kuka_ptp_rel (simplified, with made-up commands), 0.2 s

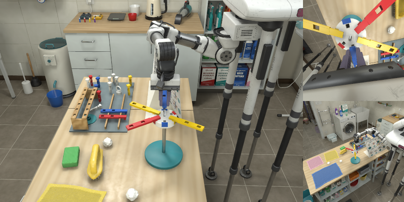R joints 4 108 -80 96 -71 98 10, 582 370 1123, 1 0 -100, 100 -9 1, 17. Torso joints 688. Base. Camera 683 1253 1741, -4 -82 -57, -100 6 -1

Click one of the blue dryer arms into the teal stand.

PTP_REL {A1 0.04, A2 -0.09, A3 -0.10, A4 0.05, A5 -0.09, A6 -0.10, A7 -0.03}
GRIP(0.0)
